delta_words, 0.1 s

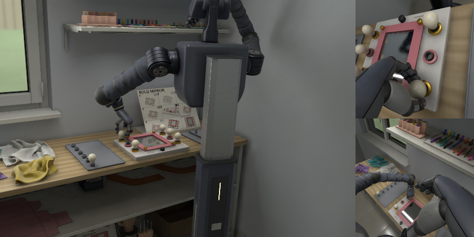R 101 44 1817, -26 87 -42, -85 0 52, 96, tips 15 -12 123, 21 106 124, 4 106 125, -13 107 122, -28 104 102. L -287 668 1913, -23 97 6, -94 -23 25, 35, tips 15 -20 125, 24 -70 125, 6 -70 125, -10 -40 65, -22 -39 59. Base. Camera 1503, 1 28 96, 100 -5 0

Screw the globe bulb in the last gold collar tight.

R right 1t500500500 L right 0 ccw 1 close 17t501486497i499504499m500504498r500499500l501500500 B500500500
